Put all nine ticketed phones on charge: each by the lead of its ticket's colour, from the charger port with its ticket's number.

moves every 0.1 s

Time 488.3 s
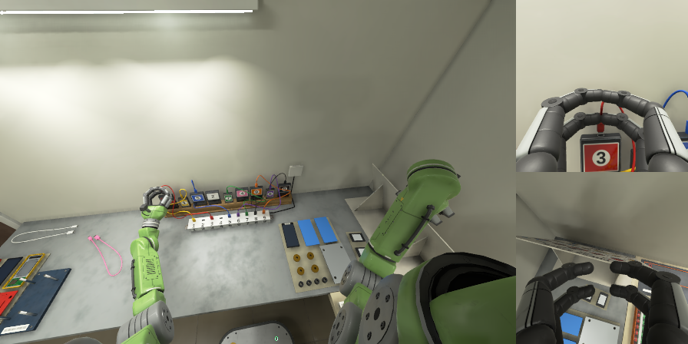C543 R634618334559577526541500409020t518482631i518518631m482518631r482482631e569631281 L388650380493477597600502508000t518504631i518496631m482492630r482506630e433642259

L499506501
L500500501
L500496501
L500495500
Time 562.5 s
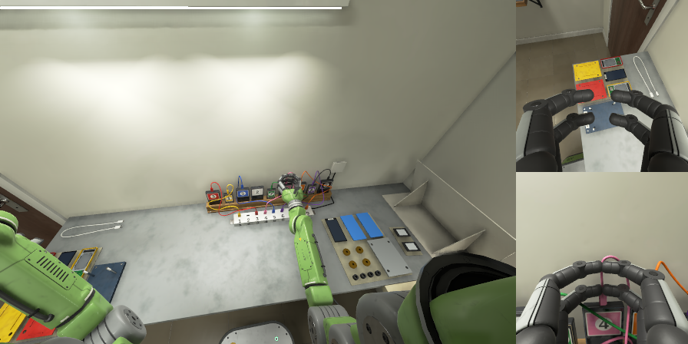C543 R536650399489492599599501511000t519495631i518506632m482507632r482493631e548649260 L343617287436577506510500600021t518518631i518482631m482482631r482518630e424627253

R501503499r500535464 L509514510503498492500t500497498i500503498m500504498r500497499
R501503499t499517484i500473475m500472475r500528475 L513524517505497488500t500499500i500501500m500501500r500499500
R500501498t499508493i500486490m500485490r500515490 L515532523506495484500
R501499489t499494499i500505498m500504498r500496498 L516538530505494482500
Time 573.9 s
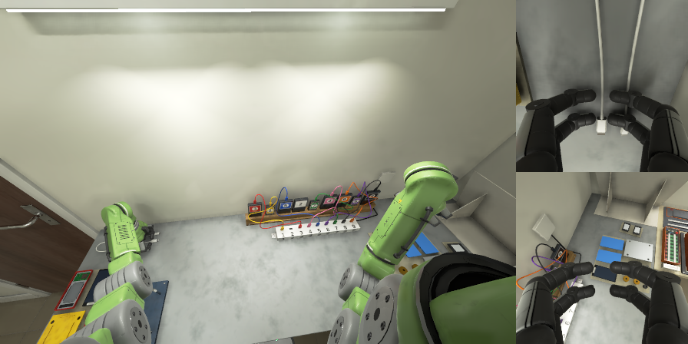C543 R633619334559577526541499409020t518482630i518518630m482518630r482482630e568631278 L370701338500600501483499598016t518517630i518484630m482484630r482516630e417629277

Lm500497501r500503501
L501500499r500502501
L501499499
L499498498i500499501m500498501r500501501
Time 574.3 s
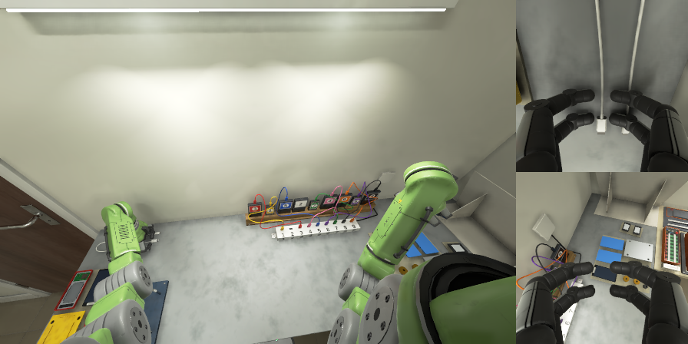C543 R633619333559577526541499409020t518482630i518518630m482518630r482482630e568631278 L370701338500600501483499598019t518518631i518483630m482482630r482518631e417628277

L498498498m500499501
L497499498t500499500i500501500m500501500r500499500
L498501499
L500502499m500502500
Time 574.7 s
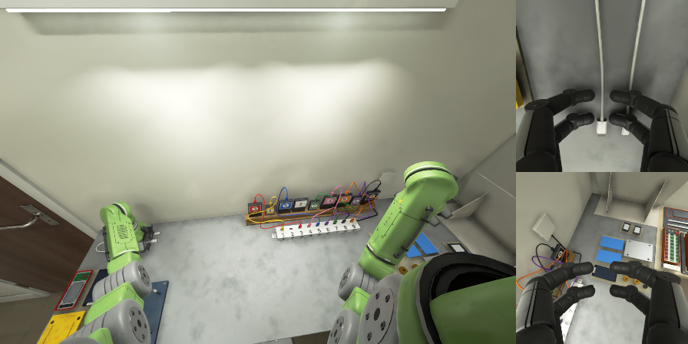C543 R634619333559577526541499409020t518482630i518518630m482518630r482482630e568631278 L369701338500600501483500599018t518517631i518483631m482482631r482518631e416628277

L501502499r500499500
Lr500499500
Lt500498500i500503500m500503500r500497500
Lt500495500i500505500m500505500r500495500
Lr500495500
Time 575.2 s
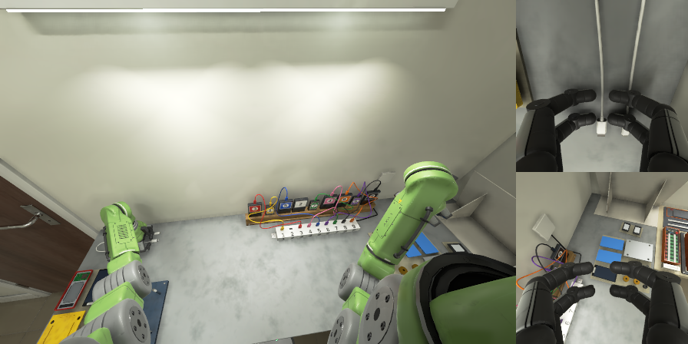C543 R633619334559577526541499409020t518482630i518518630m482518630r482482630e568631278 L369701338500600501483499599013t518515630i518486630m482485630r482515630e416628277

Lt500496500i500505500m500505500r500495500
Lt500497500i500505500m500505500r500495500
Lt500497500r500495500
Lt500497500i500504500m500504500r500495500
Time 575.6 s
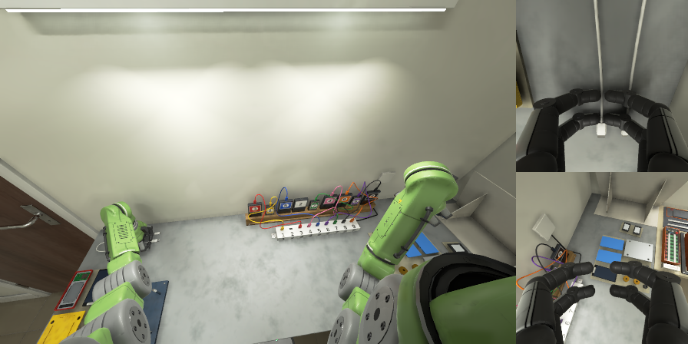C543 R633619333559577526541499409020t518482630i518518630m482518630r482482630e568631278 L369701338500600501483499599003t518510630i518491630m482491630r482509630e416628277

Lt500497500i500504500m500504500r500495500
Lt500496500i500504500m500499500r500501500
Lt500496500i500505500m500499500
Lt500495500i500505500
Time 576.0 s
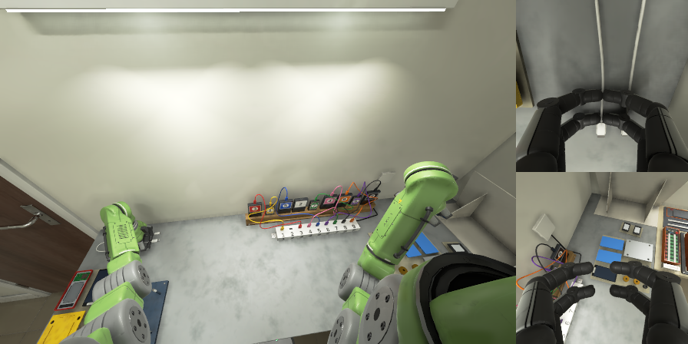C543 R633619333559577526541499409020t518482630i518518630m482518630r482482630e568631278 L369701338500600501483499599000t518507631i518493631m482491631r482509631e416628277

Lt500497497i500506496m500506497r500494497
Lt500496496i500507495m500507496r500492496
Lr500493497
hold
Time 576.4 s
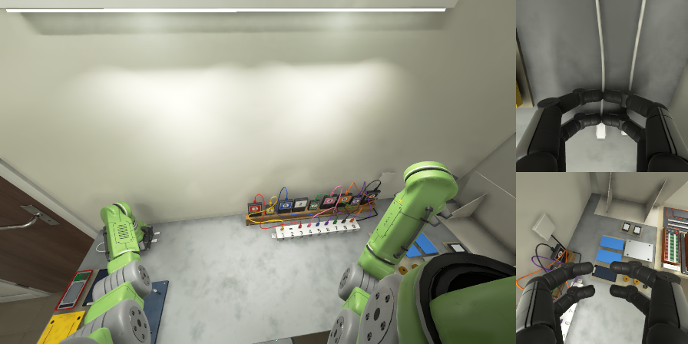C543 R633619334559577526541499409020t518482630i518518630m482518630r482482630e568631278 L369701338500600501483499599000t518508631i518494631m482492630r482508630e416628277

Lt500495497i500507496m500507497r500493497
Lt500494497i500508496r500492497
Li500509495m500508496r500491496
L501499498t500493496i500510494m500509495r500491495
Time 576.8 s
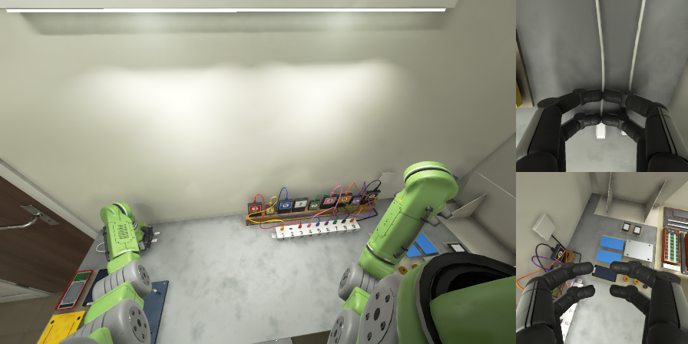C543 R633619333559577526541499409020t518482630i518518630m482518630r482482630e568631278 L369701338500600501483499599000t518507631i518494631m482492630r482507630e416628277

L501496498i500511494m500510495r500490495
L500489499t500492495i500512493m500511494r500489494
L500482500i500512492m500512493r500489493
L500478499t500491494i500513491r500488492
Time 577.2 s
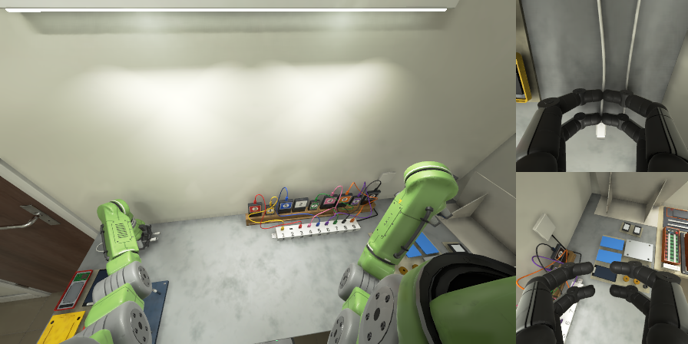C543 R634619333559576526541499409020t518482630i518518630m482518630r482482630e569631277 L370696338500600501483500599000t518507631i518494631m482492630r482507630e417628277

L501477498i500514491m500513492r500487492
L500469499t500490493i500515490m500514491r500486491
L500462499m500515491
L500459500t500489493i500516489m500516490r500485490
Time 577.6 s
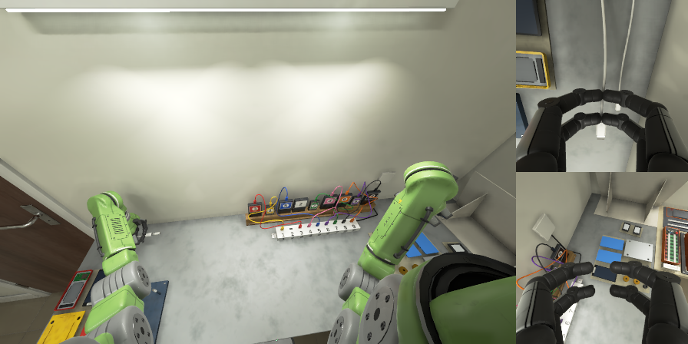C543 R634619333559576526541499409020t518482630i518518630m482518630r482482630e568631278 L369683338500600501483499599000t518507631i518494631m482492630r482507630e417627276

L500464499t500489492i500517488m500516489r500484489
L500472499t500488492i500518488m500517489r500483489
L500481499t500488491i500519487m500518488r500482488
L501490499t500487491i500519486r500482487
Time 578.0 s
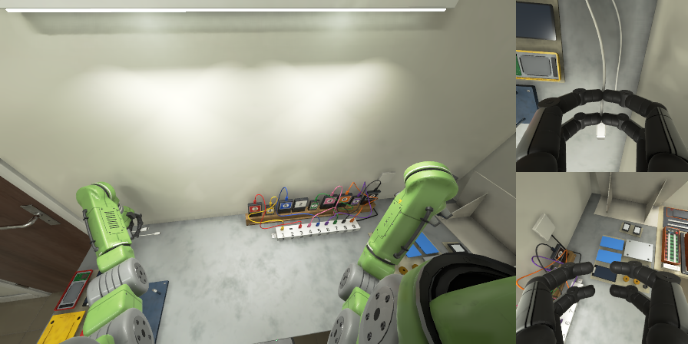C543 R634619333559576526541499409020t518482630i518518630m482518630r482482630e568631278 L369673338500600501483499598000t518507631i518494631m482492631r482507631e416624277

Lm500519487r500481487
hold
hold
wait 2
L500499499 B499498500
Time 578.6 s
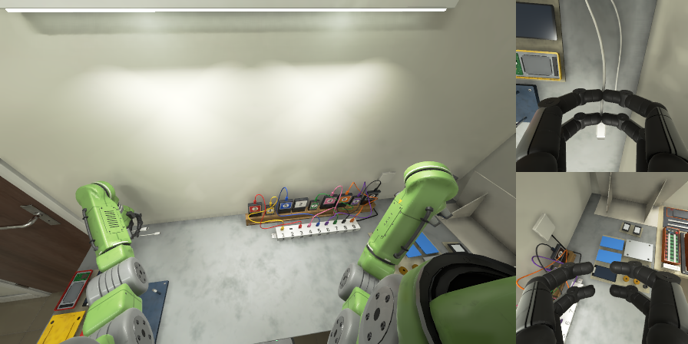C543 R634619333559576526541499409020t518482630i518518630m482518630r482482630e568631278 L370673338500600500483500599000t518507631i518494631m482492631r482507631e416623277

B498497500
B497495500
B496494500
B495493500
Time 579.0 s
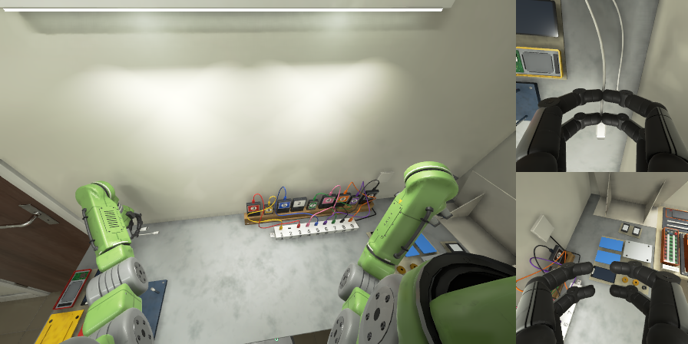C543 R634619333559576526541499409020t518482630i518518630m482518630r482482630e568631278 L370673338500600500483500599000t518507631i518494631m482492631r482507631e416623277

B495493500
B495492500
B494491500
B494491500
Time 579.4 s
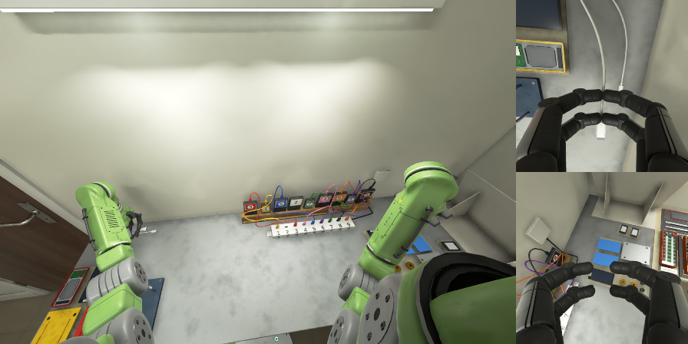C543 R634619333559576526541499409020t518482630i518518630m482518630r482482630e569631278 L370673338500600500483500599000t518507631i518494631m482492631r482507631e416623277

B494491500
B495491500
B494491500
B495492500
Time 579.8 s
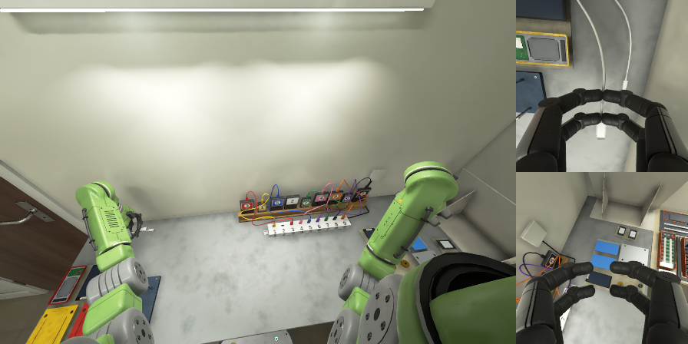C543 R633619333559577526541499409020t518482630i518518630m482518630r482482630e568631278 L369673338500600500483500599000t518507631i518494631m482492631r482507631e416623278

B495493500
B496494500
B497495500
B498497500
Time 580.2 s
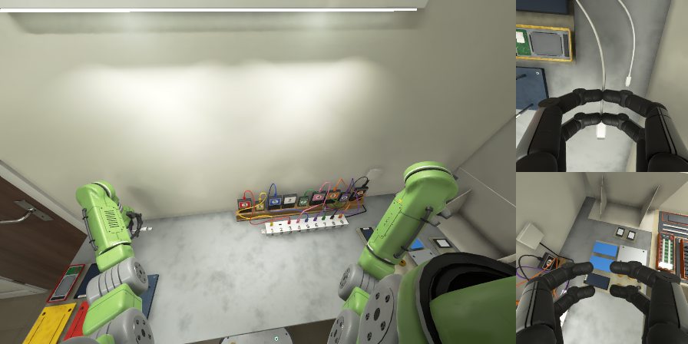C543 R633619334559577526541500409020t518482630i518518630m482518630r482482630e568631278 L369673338500600501483500599000t518507631i518494631m482492631r482507631e416623278

B499498500
hold
B499499500
B499498500
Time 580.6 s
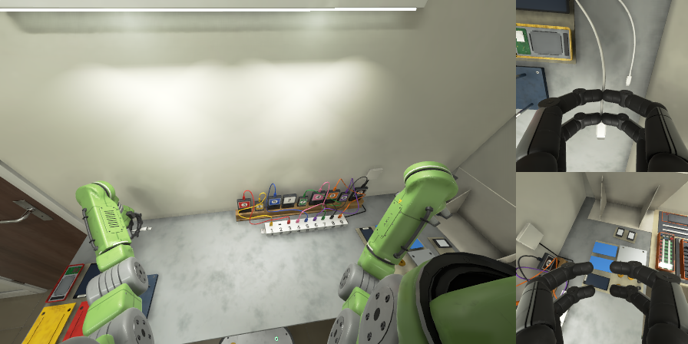C544 R634619333559576526541499409020t518482630i518518630m482518630r482482630e568631277 L370673338500600500483500599000t518507631i518494631m482492631r482507631e416623277

B498496500
B497495500
B496494500
B495493500
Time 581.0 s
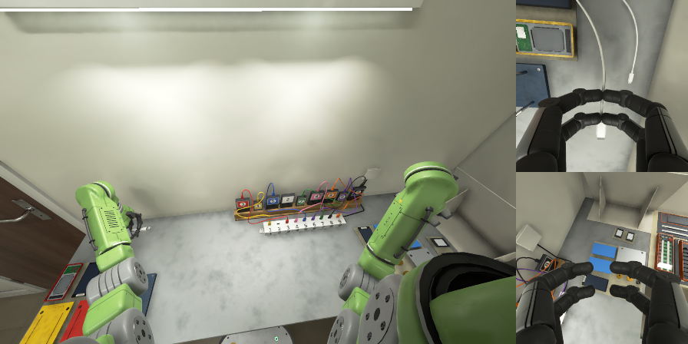C543 R634619333559576526541499409020t518482630i518518630m482518630r482482630e569631277 L370673338500600500483500599000t518507631i518494631m482492631r482507631e416623277

B495492500
B494492500
B494491500
B494491500
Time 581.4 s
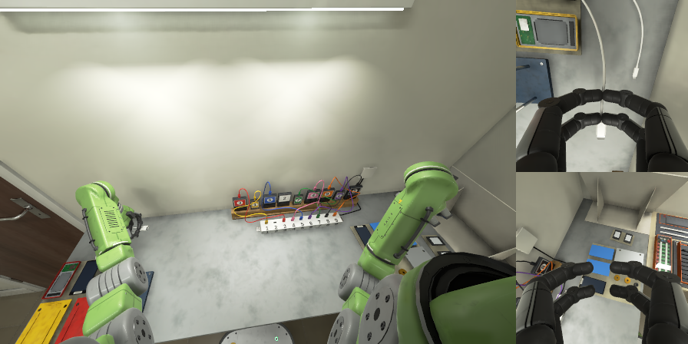C543 R634619333559576526541499409020t518482630i518518630m482518630r482482630e568631278 L370673338500600500483500599000t518507631i518494631m482492631r482507631e416623278

B495491500
B495491500
B495492500
B495493500
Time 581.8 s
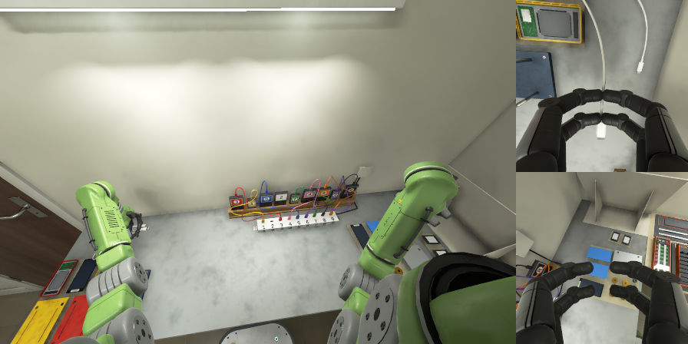C543 R633619333559577526541499409020t518482630i518518630m482518630r482482630e568631278 L369673338500600500483500599000t518507631i518494631m482492631r482507631e415623278

B495494500
B496494500
B497495500
hold
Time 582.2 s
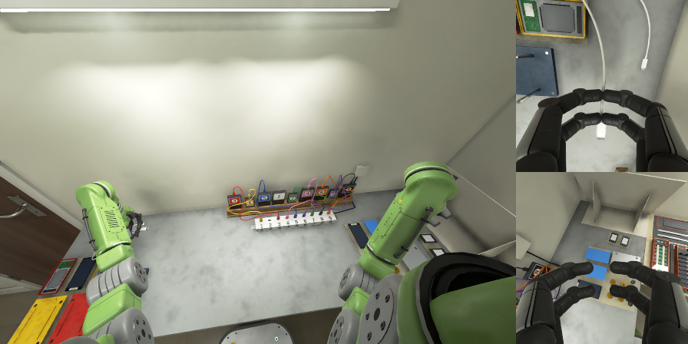C543 R633619333559576526541500409020t518482630i518518630m482518630r482482630e568631278 L369673338500600501483499599000t518507631i518494631m482492631r482507631e416623278

B499499500
B500499500
B499498500
B498497500
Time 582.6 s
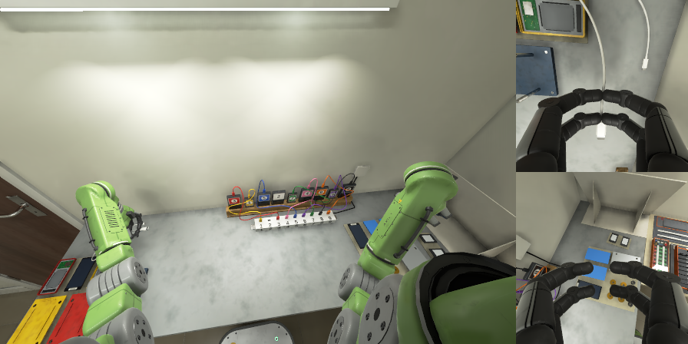C544 R634619333559576526541499409020t518482630i518518630m482518630r482482630e569631277 L370673338500600500483500599000t518507631i518494631m482492631r482507631e416623277

B497496500
B496495500
B496493500
B495492500
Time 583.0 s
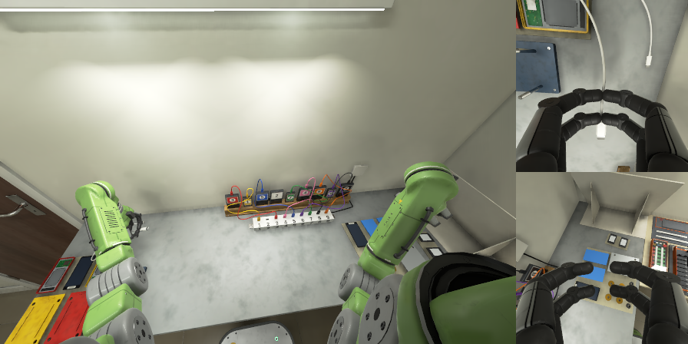C543 R634619333559576526541499409020t518482630i518518630m482518630r482482630e568631278 L370673338500600501483499599000t518507631i518494631m482492631r482507631e416623278

B495492500
B494492500
B494491500
B494490500
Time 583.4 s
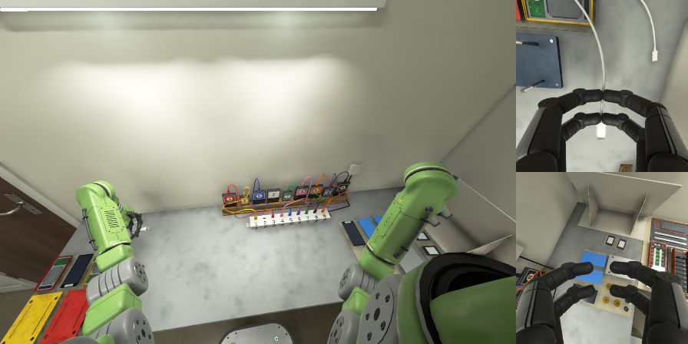C543 R634619333559576526541499409020t518482630i518518630m482518630r482482630e568631278 L370673338500600500483500599000t518507631i518494631m482492631r482507631e416623278

B495491500
B495492500
B495492500
B495493500
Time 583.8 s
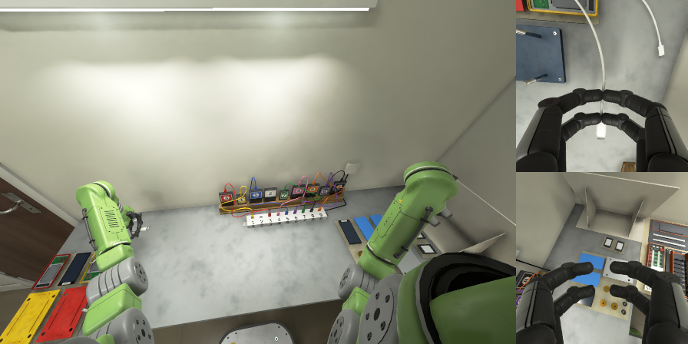C543 R633619333559577526541499409020t518482630i518518630m482518630r482482630e568631278 L369673338500600500483500599000t518507631i518494631m482492631r482507631e416623278

B496494500
B497496500
B498496500
hold
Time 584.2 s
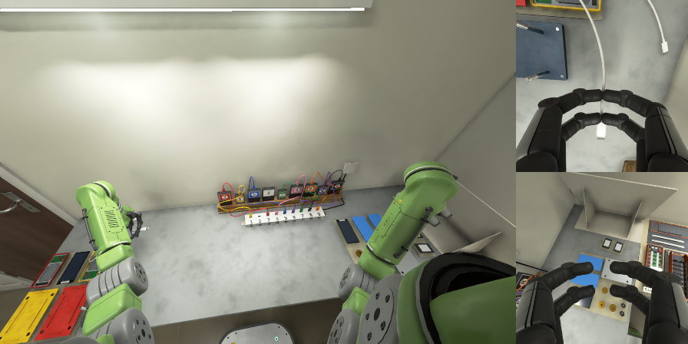C543 R633619333559577526541500409020t518482630i518518630m482518630r482482630e568631278 L369673338500600501483500599000t518507631i518494631m482492631r482507631e416623278

hold
B498498500
B497495500
B496494500
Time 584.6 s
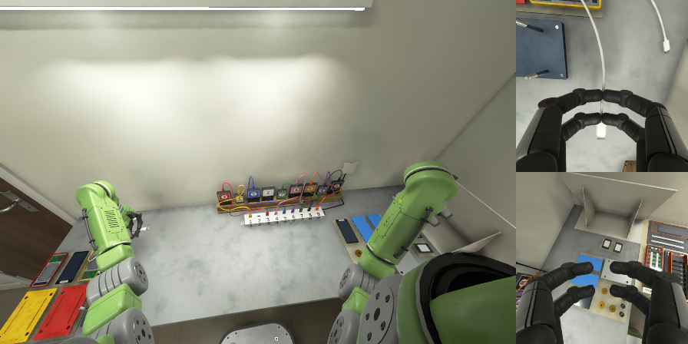C544 R634619333559576526541499409020t518482630i518518630m482518630r482482630e569631277 L370673338500600500483500599000t518507631i518494631m482492631r482507631e417623277

B496494500
hold
hold
hold
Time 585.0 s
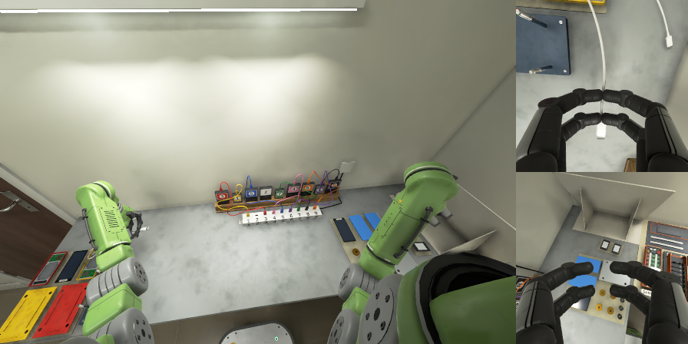C543 R633619334559577526541500409020t518482630i518518630m482518630r482482630e567631278 L369672338500600501483499598000t518507631i518494631m482492631r482507631e415623278

hold
hold
hold
hold
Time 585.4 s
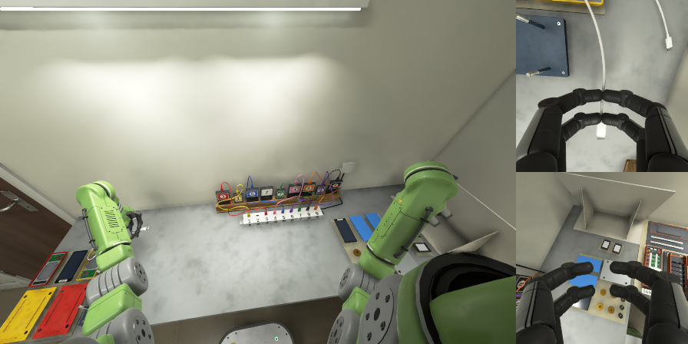C544 R634619333559576526541499409020t518482630i518518630m482518630r482482630e569631277 L370673338500600500483500599000t518507631i518494631m482492631r482507631e417623277

hold
hold
hold
hold
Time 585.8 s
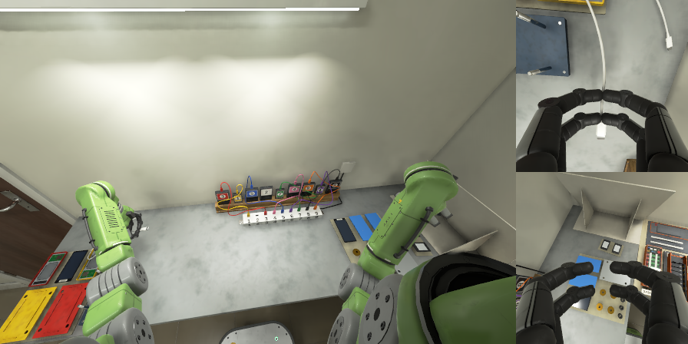C543 R633619333559577526541499409020t518482630i518518630m482518630r482482630e568631278 L369673338500600500483500599000t518507631i518494631m482492631r482507631e416623278

L510499501501501504500
L523497503501503508500
L540495505502505513500t500486489i500521484m500521485r500480485
L552493508503507517500
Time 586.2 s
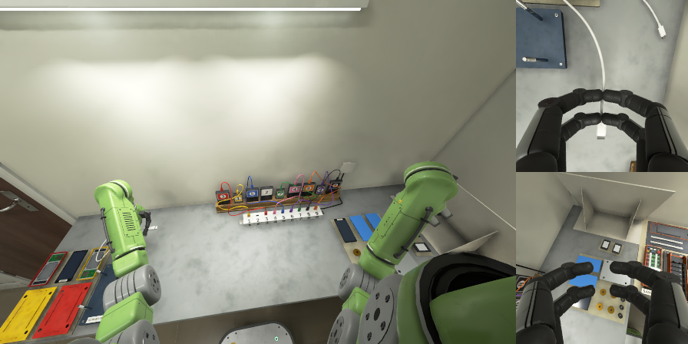C543 R634619333559576526541499409020t518482630i518518630m482518630r482482630e569631277 L380671340487599503488495599000t518507631i518494631m482492631r482507631e425628275

L561494508504509521500
L565493509505511522500t500483487i500524481m500524482r500476482
L566494508507512522500t500481485i500527477m500527478r500473478
L566495506509513522500t500479482i500530473m500529474r500471474
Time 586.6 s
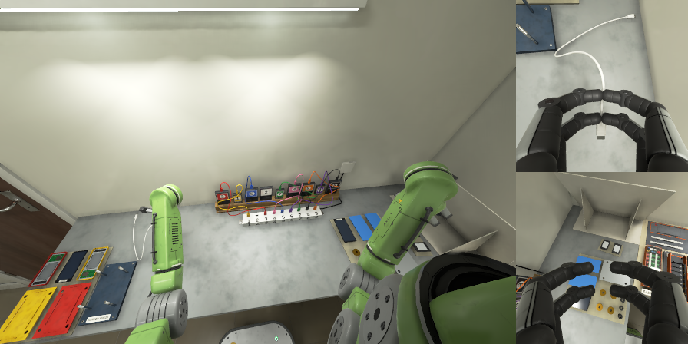C543 R633619333559577526541499409020t518482630i518518630m482518630r482482630e568631278 L406669344458589516507486599000t518506631i518494631m482492631r482507631e443637264

L565496503511515521500t500477480i500532469m500532470r500468470
L563497501513517520500t500476477i500535464m500534466r500466466
L561499497514518520500
L559501495514519519500t500476477
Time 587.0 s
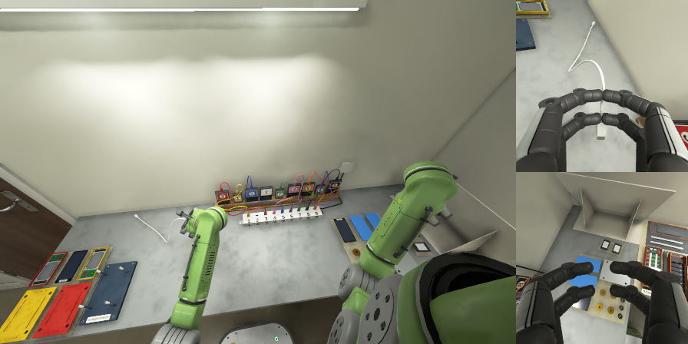C543 R633619334559577526541499409020t518482630i518518630m482518630r482482630e568631278 L431667345441569542535475590000t518506631i518494631m482492630r482507630e452643248

L559502498515520518500
L558502503515521517500
L559503509515521517500
L559504514515521517500
